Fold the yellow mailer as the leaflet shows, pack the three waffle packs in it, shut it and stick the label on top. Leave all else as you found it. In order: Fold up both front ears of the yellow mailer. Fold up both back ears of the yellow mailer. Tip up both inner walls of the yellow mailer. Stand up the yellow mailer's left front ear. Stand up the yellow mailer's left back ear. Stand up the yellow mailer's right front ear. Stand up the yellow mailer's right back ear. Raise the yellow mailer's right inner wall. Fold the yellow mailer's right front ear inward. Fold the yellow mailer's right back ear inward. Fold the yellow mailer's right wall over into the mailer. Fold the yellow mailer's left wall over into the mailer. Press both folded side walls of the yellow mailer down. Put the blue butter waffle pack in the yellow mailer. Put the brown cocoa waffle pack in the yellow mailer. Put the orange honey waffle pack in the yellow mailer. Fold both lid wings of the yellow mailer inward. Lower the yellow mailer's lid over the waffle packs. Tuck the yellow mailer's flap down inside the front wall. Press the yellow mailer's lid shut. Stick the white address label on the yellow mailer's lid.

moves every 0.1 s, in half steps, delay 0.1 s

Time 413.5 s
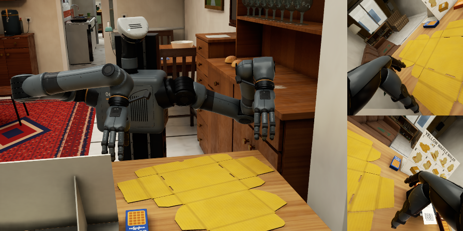C517 R455613530500600501486501401096t517487622i529606624m506607625r482607621e370570571 L568606552500600500514500599096t517513622i529394623m506393625r482393621e574619641

hold
R500498500 L500498500
R500492500e500492500 L500492500e500492500
R500482500e500482500 L500482500e500482500
R500474500e500474500 L498474501e500474500
R500468500e500468500 L498468501e500468500
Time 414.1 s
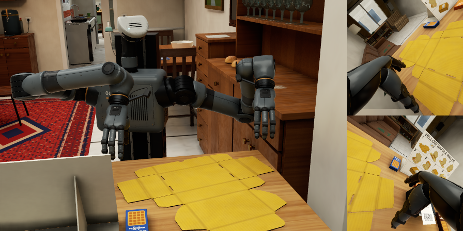C517 R455610530500600501486501401096t517487622i529606624m506607625r482607621e370567571 L568604552500600500514500599096t517513622i529394623m506393625r482393621e574616641

R500460500e500462500 L500460500e500462500
R498454501e500456500 L500452500e501456497
R498448501e500452500 L500446500e503452496
R500450500e500454500 L500450500e502452499
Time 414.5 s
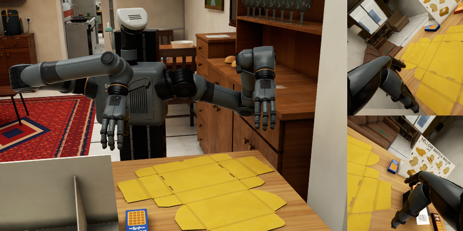C517 R455601530500600501486501401096t517487622i529606624m506607625r482607621e370558571 L568594552500600500514500599096t517513622i529394623m506393625r482393621e574606641

R500454500e500456500 L500454500e500456500
R500458500e500456500 L500458500e498458501
R500454500e500454500 L500456500e500456500
R500454500e500456500 L501456502e500456500
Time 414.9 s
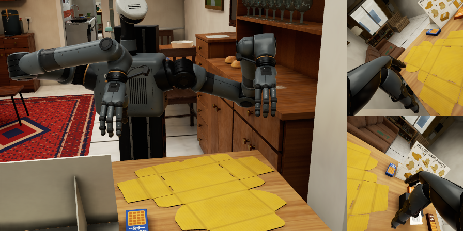C517 R455590530500600501486501401096t517487622i529606624m506607625r482607621e371548571 L568583552500600500514500599096t517513622i529394623m506393625r482393621e574596641

R498456501e500456500 L501454502e500456500
R499456503e500456500 L498454501e500456500
R500458500e500456500 L498458501e501456502
R500462500e500460500 L500462500e501460502
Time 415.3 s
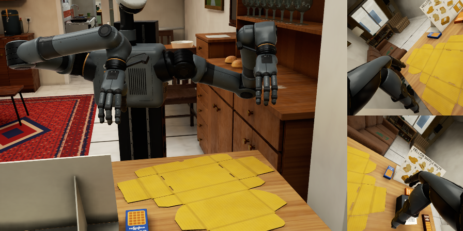C517 R455581530500600501486501401096t517487622i529606624m506607625r482607621e370538571 L568574552500600500514500599096t517513622i529394623m506393625r482393621e574587641

R500462500e500462500 L500462500e500462500
R500460500e500462500 L500462500e499462498
R500462500e500462500 L500462500e500462500
R500462500e500462500 L500462500e500462500
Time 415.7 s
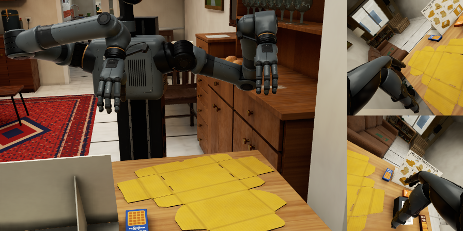C517 R455573530500600501486501401096t517487622i529606624m506607625r482607621e370530571 L568566552500600500514500599096t517513622i529394623m506393625r482393621e574579641

R500462500e500462500 L500462500e500462500
R500462500e500462500 L500462500e500462500
R500464500e500462500 L500462500e500462500
R500460500e500460500 L500460500e500460500
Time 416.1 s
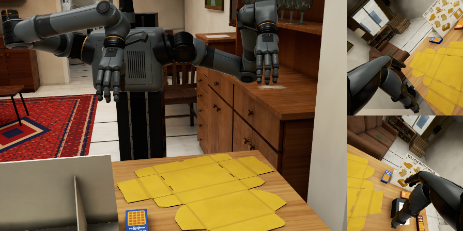C517 R455565530500600501486501401096t517487622i529606624m506607625r482607621e371522571 L568558552500600500514500599096t517513622i529394623m506393625r482393621e574570641

R499458503e500460500 L498458501e500460500
R499460503e500462500 L498462501e498462501
R500460500e500460500 L500460500e500460500
R500460500e500460500 L500460500e500460500
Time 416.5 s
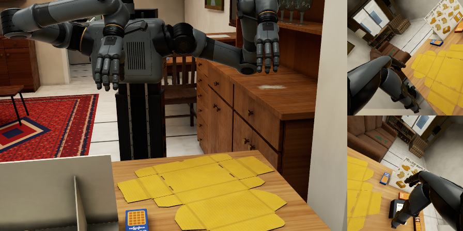C517 R455556530500600501486501401096t517487622i529606624m506607625r482607621e371513571 L568549552500600500514500599096t517513622i529394623m506393625r482393621e574562641

R500460500e500460500 L500460500e500460500
R500462500e500460500 L500460500e500460500
R500462500e500460500 L500460500e500460500
R500460500e500460500 L500460500e498460501
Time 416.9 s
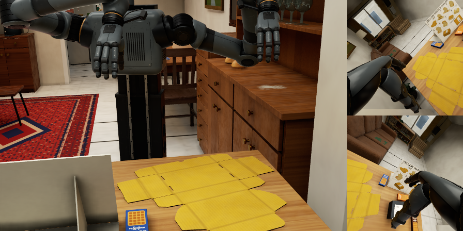C517 R455546530500600501486501401096t517487622i529606624m506607625r482607621e371504571 L568540552500600500514500599096t517513622i529394623m506393625r482393621e574553641

R500460500e500460500 L498462501e497460504
R498466501e499462498 L498466501e496462506
R498476501e498470501 L500474500e498470505
R500484500e500480500 L500482500e499480503
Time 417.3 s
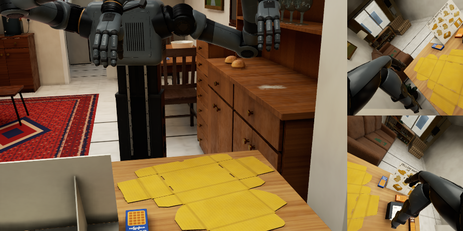C517 R455539530500600501486501401096t517487622i529606624m506607625r482607621e370496570 L568533552500600500514500599096t517513622i529394623m506393625r482393621e574545642

R500490500
L500496500
hold
hold
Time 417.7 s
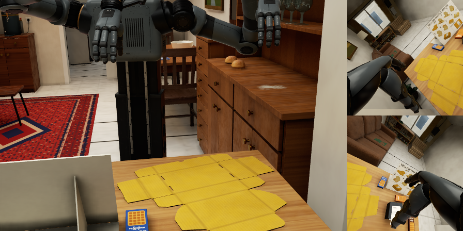C517 R455538530500600501486501401096t517487622i529606624m506607625r482607621e370495570 L568531552500600500514500599096t517513622i529394623m506393625r482393621e574544642

hold
B500500501
B501500507
B502500518
R502500499 B503500532
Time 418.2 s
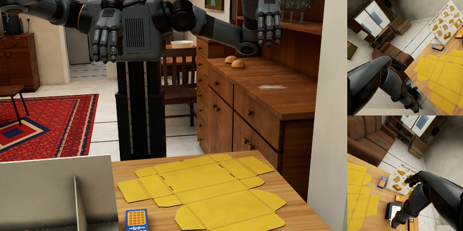C517 R456538530500600501487501401096t517487622i529606623m506607625r482607621e372495568 L569531553500600500513500599096t517513622i529394623m506393625r482393621e574544643

L503500501 B504500545
B505500555
R504498500 L504500503 B506500563
R503498501 L502500504 B507500569
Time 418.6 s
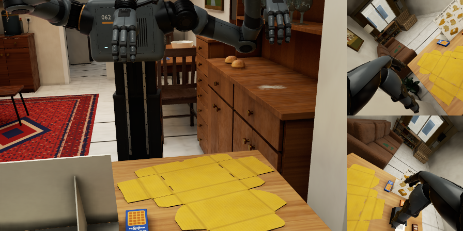C517 R476538530500600501504501400096t517487622i529606623m506607625r482607621e386495555 L584531571500600500497500600096t517513622i529394623m506393625r482393621e574544660

L501500502 B508501574
B508501577
B508501578
B508501577
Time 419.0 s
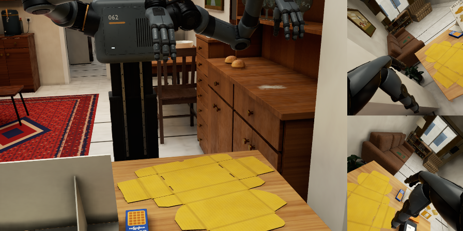C517 R500538533500600501523501403096t517487622i529606624m506607625r482607621e409495538 L597531595500600500477500597096t517513622i529394623m506393625r482393621e568544683

B507501575
B507501569
B506501561
B505500552
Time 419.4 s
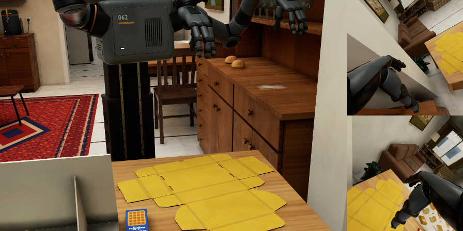C517 R524538543500600501544501410096t517487622i529606624m506607625r482607621e434495528 L606531624500600500456500590096t517513622i529394623m506393625r482393621e559544703

B504500542
R497500499 B503500531
L498498496 B502500519
R496500497
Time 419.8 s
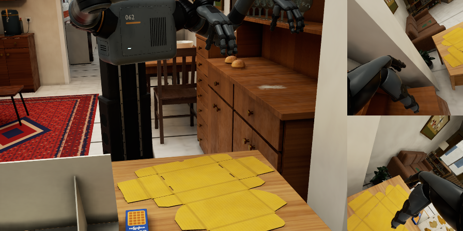C517 R536538550499600501554501416096t517487622i529606624m506607625r482607621e446495525 L608531640500600500446500584096t517513622i529394623m506393625r482393621e553544712

hold
hold
hold
L500500500
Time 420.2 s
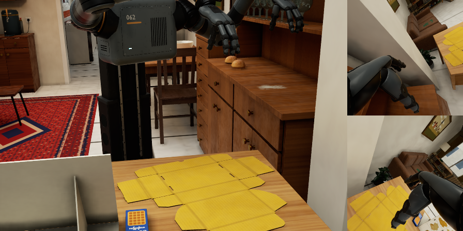C517 R536538550500600501554501416096t517487622i529606624m506607625r482607621e446495525 L608531640500600500446500584096t517513622i529394623m506393625r482393621e553544712

hold
hold
hold
hold
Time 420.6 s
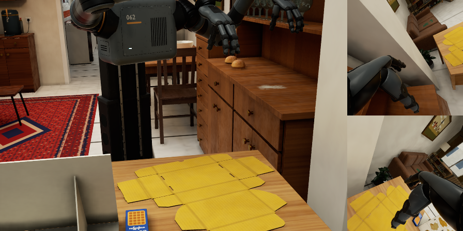C517 R536538550500600501554501416096t517487622i529606624m506607625r482607621e446495525 L608531640500600500446500584096t517513622i529394623m506393625r482393621e553544712

Lm500502500
Lm500519499r501511501
Lm500544486r504542495
Li500501500m500555464r505563468
Lm500542457r504551450
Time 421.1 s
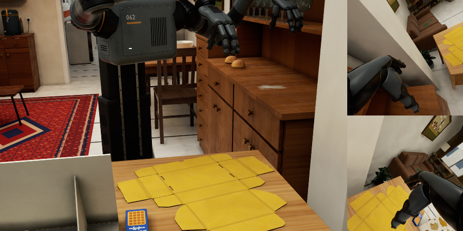C517 R536538550500600501554501416096t517487622i529606623m506607625r482607621e446495525 L608531640500600500446500584086t517513622i529394623m506427617r485422620e553544712

Lm500518469r501524457
Lm500505487
Lm500501494r500501493
Lm500500495r500500495
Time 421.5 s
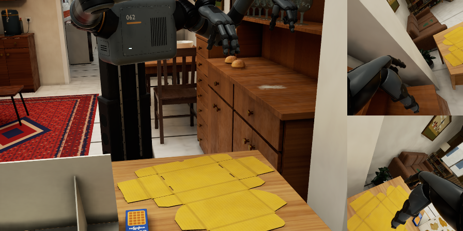C517 R536538550500600501554501416096t517487622i529606623m506607625r482607621e446495525 L608531640500600500446500584071t517513622i529395624m506456579r487461571e553544712

Rm500498500 Lr500499496
Rm500481499r501490501
Rm500456486r504458495
Ri500499500m500445464r505437468
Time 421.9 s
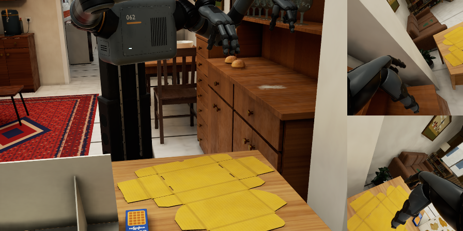C517 R536538550500600501554501416096t517487622i529606624m506595624r483600622e446495525 L608531640500600500446500584071t517513622i529395623m506456575r487460567e553544712

Rm500458457r504449448
Rm500482469r501477454
hold
Rm500499494r500500492
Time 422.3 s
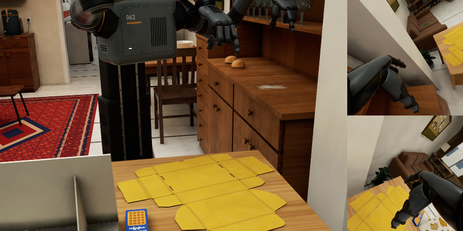C517 R536538550500600501554501416071t517487622i529605624m506544579r487540569e446495525 L608531640500600500446500584071t517513622i529395623m506456575r487460567e553544712

Rm500499496
hold
R498504505504500500500m500500498
R496512515513498499500
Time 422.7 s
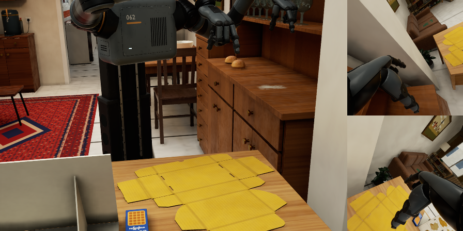C517 R536538550500600502554502416071t517487622i529605624m506544575r487540567e446496525 L608531640500600500446500584071t517513622i529395623m506456575r487460567e553544712

R495518527522498499500
R493522536530498497500e485520492
R490524549538496496500e480524490
R488522559548498495500e477534489
